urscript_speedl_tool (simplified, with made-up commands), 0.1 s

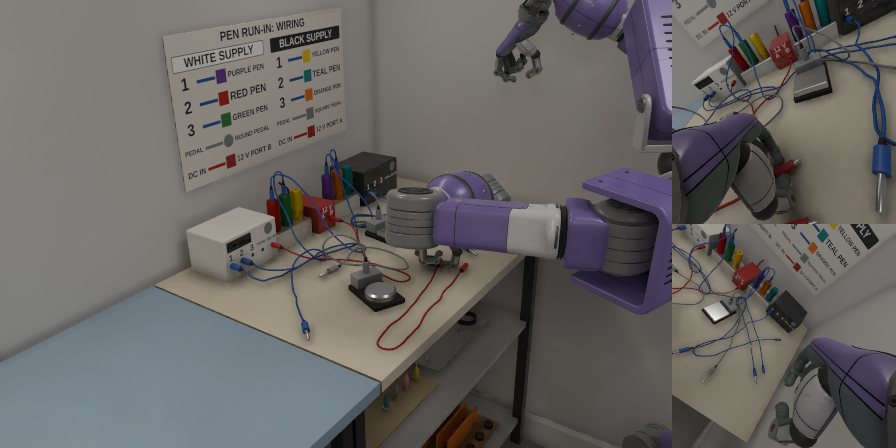R 416 298 1470, 34 94 -4, -75 30 60, 13, tips 17 27 106, 18 67 107, 6 43 74, -10 40 66. L 196 660 1255, 3 100 7, 93 0 -36, 4, tips 17 -33 107, 18 -61 108, 6 -43 74, -10 -40 66. Base. Camera 1456, -2 40 92, 100 5 0

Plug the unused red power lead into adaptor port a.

right: speedl(in_tool([0.000, 0.000, 0.000, 0.00, 0.00, 0.00]), a=5)
right: rq_move(220)
right: set_thumb([0.000, 0.000, 0.000])
right: set_index([0.000, 0.000, 0.000])
right: set_middle([0.000, 0.000, 0.000])
right: set_ring([0.000, 0.000, 0.000])
left: speedl(in_tool([0.000, 0.000, 0.000, 0.00, 0.00, 0.00]), a=5)
left: rq_move(251)
left: set_thumb([0.000, 0.000, 0.000])
left: set_index([0.002, 0.014, 0.000])
left: set_middle([0.000, 0.000, 0.000])
left: set_ring([0.000, 0.000, 0.000])
set_base([0.000, 0.000, 0.00])
